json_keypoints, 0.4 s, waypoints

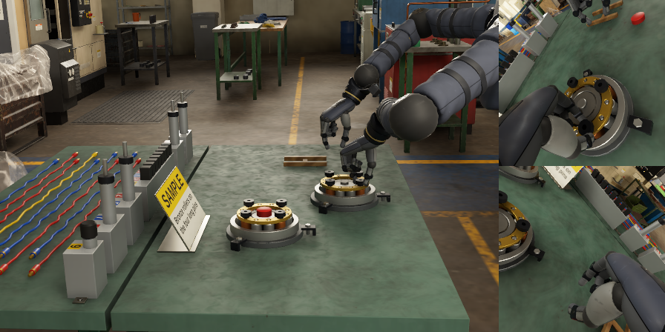R 534 -129 958, 0 0 -100, 84 55 0, 19, tips 15 23 125, 15 70 126, 6 43 74, -10 40 66, -22 39 59. L 420 102 922, 0 0 -100, -88 48 0, 8, tips 16 -30 124, 16 -63 125, 6 -44 71, -10 -40 63, -21 -40 57. Base. Camera 148 1788 1435, 31 -91 -27, -95 -32 -3
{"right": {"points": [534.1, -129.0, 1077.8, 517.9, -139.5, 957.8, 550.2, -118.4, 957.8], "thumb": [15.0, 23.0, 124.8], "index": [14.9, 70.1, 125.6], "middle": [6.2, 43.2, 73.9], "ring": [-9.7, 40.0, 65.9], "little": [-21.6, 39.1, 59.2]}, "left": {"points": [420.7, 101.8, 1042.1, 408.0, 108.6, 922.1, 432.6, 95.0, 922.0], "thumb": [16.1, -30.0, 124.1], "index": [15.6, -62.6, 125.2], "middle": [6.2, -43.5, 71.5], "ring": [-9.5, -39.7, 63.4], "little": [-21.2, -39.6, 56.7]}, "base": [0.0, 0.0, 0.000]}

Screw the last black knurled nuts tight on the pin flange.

{"right": {"points": [533.9, -129.4, 1077.9, 517.8, -139.8, 957.9, 549.9, -118.9, 957.9], "thumb": [14.8, 23.3, 124.8], "index": [14.8, 69.6, 125.6], "middle": [6.3, 42.8, 73.4], "ring": [-9.7, 40.0, 65.5], "little": [-21.4, 39.2, 58.4]}, "left": {"points": [421.0, 101.7, 1042.5, 413.4, 108.8, 922.6, 428.0, 95.2, 922.5], "thumb": [18.9, -62.3, 110.1], "index": [22.0, -30.7, 110.3], "middle": [6.3, -43.6, 67.3], "ring": [-9.5, -39.9, 59.2], "little": [-20.2, -40.6, 54.7]}, "base": [0.2, 0.0, 0.000]}
